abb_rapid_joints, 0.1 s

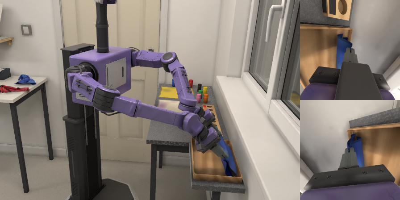R joints 91 35 71 69 -96 -32 -53, 754 -187 891, 70 25 -68, -64 -22 -74, 3. L joints 98 -6 57 59 41 77 -12, 689 -5 892, 69 25 -67, 64 22 74, 2. Torso joints 719. Base. Camera 900 -1240 1515, -39 85 -36, 90 43 2
T_ROB_R: MoveAbsJ [90.7,34.7,70.8,69.1,-96.3,-32.1,-52.7], vmax, fine, tool0;
T_ROB_R: g_MoveTo 2.8;
T_ROB_L: MoveAbsJ [97.6,-6.1,57.1,59.1,41.3,77.0,-11.8], vmax, fine, tool0;
T_ROB_L: g_MoveTo 2.2;
Set_torso [719.4];
Set_base [0.0,0.0,0.0];

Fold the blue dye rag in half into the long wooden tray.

T_ROB_R: MoveAbsJ [90.8,37.7,69.2,73.9,-100.4,-31.4,-48.6], vmax, fine, tool0;
T_ROB_R: g_MoveTo 0.5;
T_ROB_L: MoveAbsJ [97.5,-6.0,56.5,62.7,40.2,78.0,-8.4], vmax, fine, tool0;
T_ROB_L: g_MoveTo 0.0;
